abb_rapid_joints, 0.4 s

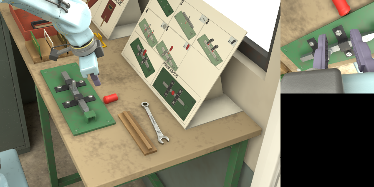R joints -68 9 -42 123 -11 40 34, 432 182 1012, 30 4 -95, -28 -95 -12, 33. Torso joints 459. Camera 111 -741 1667, 36 72 -60, 90 -43 2
MoveAbsJ [-67.7,8.6,-42.4,122.6,-10.5,39.8,33.8], vmax, fine, tool0;
g_MoveTo 33.2;
Set_torso [459.4];

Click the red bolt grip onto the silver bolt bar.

MoveAbsJ [-59.2,10.6,-36.8,126.0,-6.8,28.8,11.2], vmax, fine, tool0;
